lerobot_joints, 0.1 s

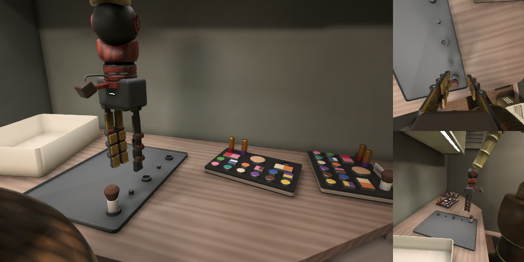R joints -16 14 35 108 -2 22 26, 469 124 126, 1 -1 -100, -14 -99 1, 44. Torso joints 365. Base. Camera 80 -189 350, 89 34 -31, 37 -93 2
{"j1.pos": -16.1, "j2.pos": 14.1, "j3.pos": 34.7, "j4.pos": 108.2, "j5.pos": -1.7, "j6.pos": 22.4, "j7.pos": 25.8, "grip.pos": 33, "t1.pos": 365.2, "forward.pos": 0.0, "left.pos": 0.0, "turn_left.pos": 0.0}

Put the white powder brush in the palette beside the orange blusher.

{"j1.pos": -19.1, "j2.pos": 13.2, "j3.pos": 36.4, "j4.pos": 110.5, "j5.pos": -0.4, "j6.pos": 19.8, "j7.pos": 27.7, "grip.pos": 33, "t1.pos": 365.2, "forward.pos": 0.0, "left.pos": -0.1, "turn_left.pos": 0.0}
